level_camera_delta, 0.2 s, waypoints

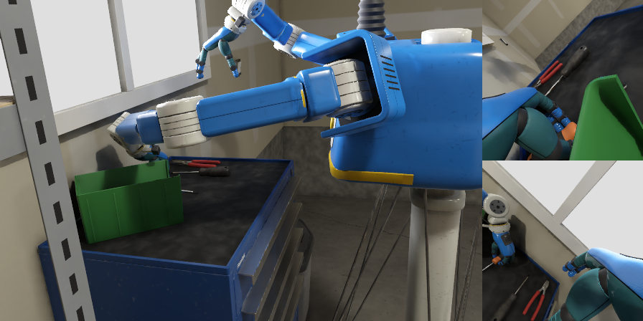R -80 142 1299, 0 100 0, -94 0 33, 96, tips 15 -12 123, 21 106 124, 4 106 125. L -268 440 1174, 0 100 0, -34 0 -94, 22, tips 15 -27 125, 21 -64 126, 4 -64 126. Camera 461, -2 31 95, 100 7 0

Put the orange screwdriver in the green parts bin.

R500500500500500500500 L500500500500500500485t501489496i499508497m500505497
